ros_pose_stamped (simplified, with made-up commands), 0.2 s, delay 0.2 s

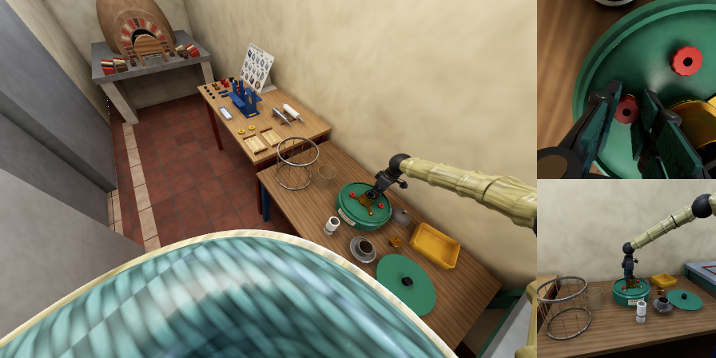R 881 -36 815, 0 0 -100, -98 19 0, 22. Base. Camera 107 49 1624, 46 40 -80, 66 -75 0
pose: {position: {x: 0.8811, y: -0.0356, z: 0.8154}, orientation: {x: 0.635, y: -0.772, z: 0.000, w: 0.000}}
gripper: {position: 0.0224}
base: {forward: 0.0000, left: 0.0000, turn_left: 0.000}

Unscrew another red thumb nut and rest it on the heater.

pose: {position: {x: 0.8813, y: -0.0359, z: 0.8161}, orientation: {x: 0.884, y: -0.468, z: 0.000, w: 0.000}}
gripper: {position: 0.0145}
